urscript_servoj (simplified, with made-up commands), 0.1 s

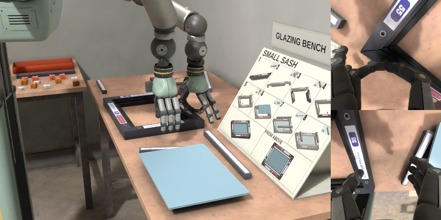R joints 97 28 -124 109 -59 -4 -116, 459 -144 77, 0 0 -100, 25 -97 0, 99, tips 0 -59 145, 23 58 147, 0 58 147, -23 58 147. L joints 80 1 -108 58 -70 1 107, 579 -1 38, -1 -1 -100, -75 66 0, 0, tips 0 8 126, 23 -84 142, 0 -4 128, -23 -85 142. Torso joints 801. Base. Camera 366 -1301 548, 8 93 -35, 100 -9 -1
right: servoj([1.6966, 0.4800, -2.1722, 1.9017, -1.0216, -0.0631, -2.0196])
right: rq_move(55)
right: set_thumb([0.000, -0.059, 0.145])
right: set_index([0.023, 0.058, 0.147])
right: set_middle([0.000, 0.058, 0.147])
right: set_ring([-0.023, 0.058, 0.147])
left: servoj([1.3992, 0.0093, -1.8763, 1.0039, -1.2183, 0.0258, 1.8707])
left: rq_move(255)
left: set_thumb([0.000, 0.008, 0.126])
left: set_index([0.023, -0.084, 0.142])
left: set_middle([0.000, -0.004, 0.128])
left: set_ring([-0.023, -0.085, 0.142])
set_torso([0.801])
set_base([0.000, 0.000, 0.0000])

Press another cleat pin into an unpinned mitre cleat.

right: servoj([1.6990, 0.4831, -2.1716, 1.9129, -1.0230, -0.0692, -2.0129])
right: rq_move(53)
right: set_ring([-0.023, 0.058, 0.146])
left: servoj([1.4207, 0.0207, -1.8565, 1.0372, -1.2450, 0.0247, 1.8876])
left: rq_move(217)
left: set_thumb([0.000, 0.019, 0.129])
left: set_index([0.023, -0.101, 0.131])
left: set_middle([0.000, -0.018, 0.131])
left: set_ring([-0.023, -0.098, 0.133])
set_base([0.000, 0.000, 0.0003])
